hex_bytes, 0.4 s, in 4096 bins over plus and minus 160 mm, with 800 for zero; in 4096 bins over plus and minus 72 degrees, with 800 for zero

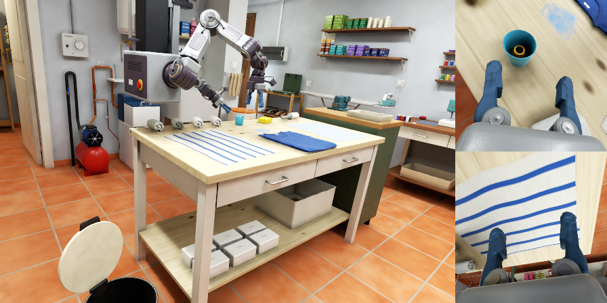R 136 162 1279, 0 100 0, 63 0 -78, 72. L 29 275 1748, 80 60 -7, -11 3 -99, 72. Base. Camera 1168, 3 30 95, 100 -9 0

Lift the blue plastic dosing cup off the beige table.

8008008008008008000007E67CD82681B80A7C5000800800800
